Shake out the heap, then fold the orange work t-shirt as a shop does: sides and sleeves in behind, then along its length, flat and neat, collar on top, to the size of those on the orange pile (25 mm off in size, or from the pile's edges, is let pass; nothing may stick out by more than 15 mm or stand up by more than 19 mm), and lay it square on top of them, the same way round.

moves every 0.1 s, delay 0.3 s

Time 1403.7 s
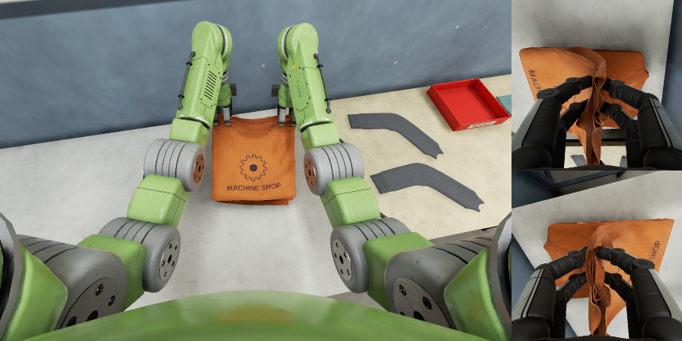C564 R524652369499599490499490401003t518488646i518507644m482507644r482488646e538605300 L473652370499599490502510599004t519509644i518489646m482489646r482507644e460602301 E500563

hold
R501500499 L500501499
R501506499e500506503 L500506498e500507502
R500515499e499514503 L500514498e500515502
R500522498e499521502 L500522498e500521502
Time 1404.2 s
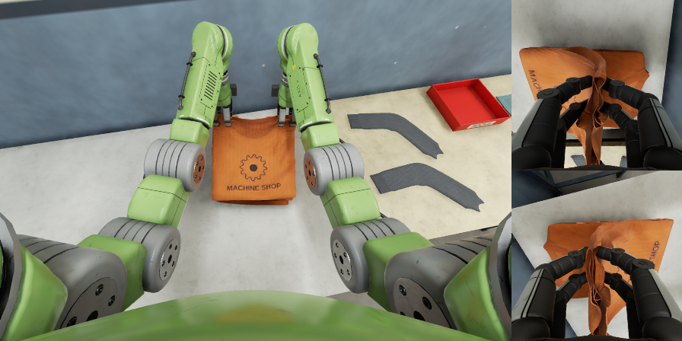C564 R524652369499600490499490401003t518488646i518507644m482507644r482488646e538605301 L473652370499599490502510599004t519509644i518489646m482489646r482507644e460602301 E500563

R500522499e499522502 L500523499e500522502
R500520499e499521503 L500520499e500521502
R500513499e499515503 L500513499e500515503
hold
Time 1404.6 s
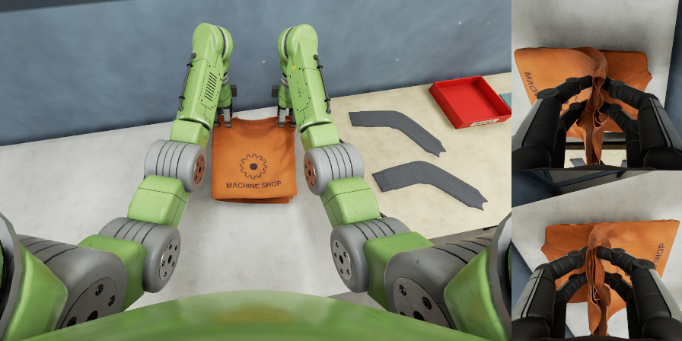C564 R524653369500600490499490401003t518488646i518507644m482507644r482488646e538605301 L473653370499599490502510599004t519509644i518489646m482489646r482507644e460603301 E500563

hold
hold
hold
hold
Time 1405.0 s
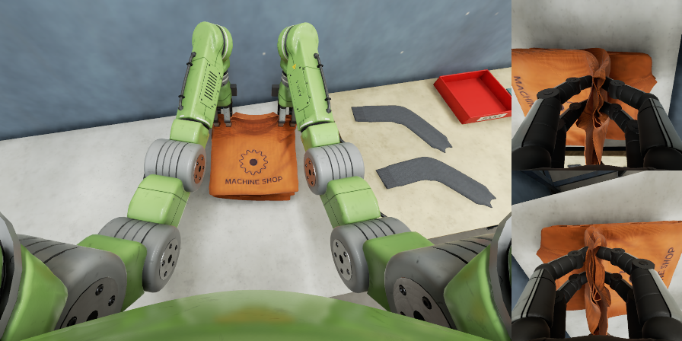C564 R524652369499599490499490401003t518488646i518507644m482507644r482488646e538605300 L473652370499599490502510599004t519509644i518489646m482489646r482507644e460602301 E500563

hold
hold
R500499498
hold
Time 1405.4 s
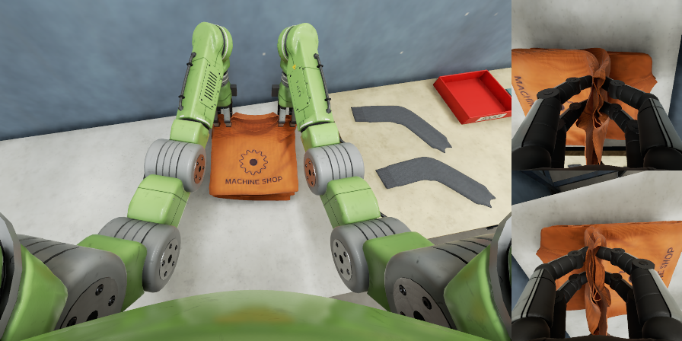C564 R524652369500600490499490401003t518488646i518507644m482507644r482488646e538605301 L473653370499599490502510599004t519509644i518489646m482489646r482507644e460602301 E500563

R500501501 L500500501
R500505507499500500500 L500504507499500499500
R500509513498500500500 L500508513498500499500
R501510516498500499500 L500510515
